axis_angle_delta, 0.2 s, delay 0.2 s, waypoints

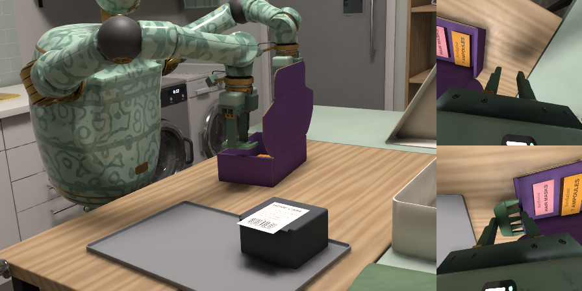R 501 -64 122, -6 -2 -100, 1 100 -2, 52. L 491 290 159, 0 0 -100, -1 100 0, 34. Base. Camera 1077 -1191 459, -47 84 -26, 88 47 -6

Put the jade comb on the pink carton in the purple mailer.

right position: 0.9 9.7 -3.0; rotation: 0.27 -0.14 -0.95 1.8; gripper: 4.8
left position: -0.1 0.0 0.0; rotation: 0.01 -0.03 1.00 0.5
base: 0.0 0.0 0.0
